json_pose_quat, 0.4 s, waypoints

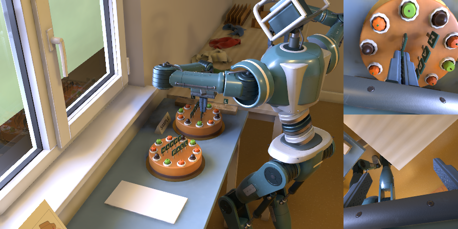R 338 -319 304, 0 0 -100, 0 -100 0, 110. L 356 157 106, 0 -1 -100, 85 53 0, 3. Base. Camera -860 1300 1070, 67 -53 -51, -62 -78 -1
{"right": {"position": [0.338, -0.319, 0.304], "rotation": [0.000, -1.000, 0.000, 0.000], "gripper": 0.110}, "left": {"position": [0.356, 0.157, 0.106], "rotation": [0.003, 0.483, 0.875, -0.002], "gripper": 0.003}, "base": [0.000, 0.000, 0.000]}

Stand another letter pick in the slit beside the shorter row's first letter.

{"left": {"position": [0.356, 0.157, 0.096], "gripper": 0.000}}
